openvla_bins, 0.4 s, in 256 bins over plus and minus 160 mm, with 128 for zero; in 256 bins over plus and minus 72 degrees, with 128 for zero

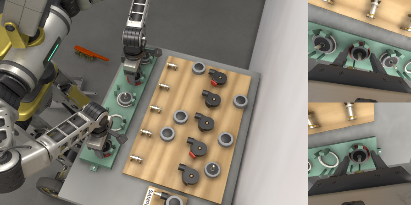R -167 144 1232, 1 53 85, -27 82 -50, 65. L -70 -105 1388, 0 53 85, -26 82 -51, 65. Base. Camera 1174, 0 -53 -85

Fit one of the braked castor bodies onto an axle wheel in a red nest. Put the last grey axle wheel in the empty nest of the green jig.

165 114 93 127 130 127 150 156 107 97 128 131 133 173 128 128 128
